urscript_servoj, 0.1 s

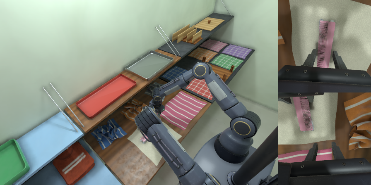R joints 3 60 16 80 -48 49 -51, 574 -124 67, 8 0 -100, 100 1 8, 40. L joints -15 68 7 78 -36 46 -44, 523 5 34, 0 0 -100, -100 0 0, 47. Torso joints 517. Base. Camera 80 439 1013, 55 -47 -69, -71 -69 -10
servoj([0.0517, 1.0526, 0.2832, 1.3893, -0.8454, 0.8523, -0.8900]) # right
rq_move(162) # right
servoj([-0.2629, 1.1865, 0.1151, 1.3691, -0.6312, 0.7998, -0.7631]) # left
rq_move(145) # left
set_torso([0.517])
set_base([0.000, 0.000, 0.0000])

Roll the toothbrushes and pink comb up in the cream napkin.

rq_move(129) # left
set_base([0.000, 0.000, -0.0003])
